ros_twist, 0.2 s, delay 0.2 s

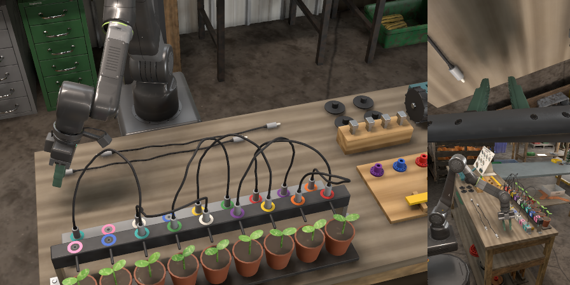R 486 -307 66, 6 -34 -94, 96 -24 15, 30. Base. Camera 1504 -178 1056, -71 18 -68, 26 97 -1

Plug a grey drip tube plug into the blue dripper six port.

twist: {linear: {x: -0.125, y: 0.043, z: -0.014}, angular: {x: -0.85, y: 0.36, z: 0.35}}
gripper: {position: 0.030}
cmd_vel: {linear: {x: 0.000, y: 0.000}, angular: {z: 0.00}}
